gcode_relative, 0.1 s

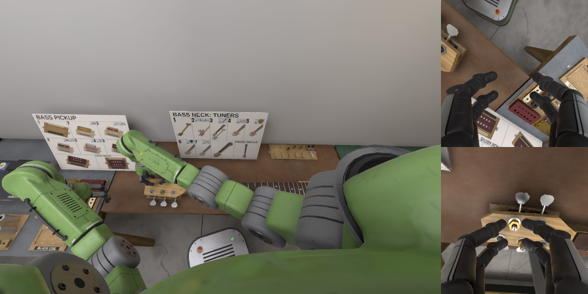R 443 188 84, -12 1 -99, -13 -99 0, 23, tips 18 -20 146, 18 20 147, -18 20 146, -18 -19 146. L 386 412 134, 0 0 -100, -39 92 0, 55, tips 19 36 147, 18 -36 147, -18 -36 147, -18 35 147. Base. Head -16 57. Camera 101 -17 782, 52 -15 -84, -28 -96 0

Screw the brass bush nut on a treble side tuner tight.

T1 G91 G1 X-3.9 Y-3.2 Z1.4 A-0.2 B0.7 C12.1 S23.3
T2 G91 G1 X0.0 Y0.0 Z0.0 A0.0 B0.0 C0.0 S55.1
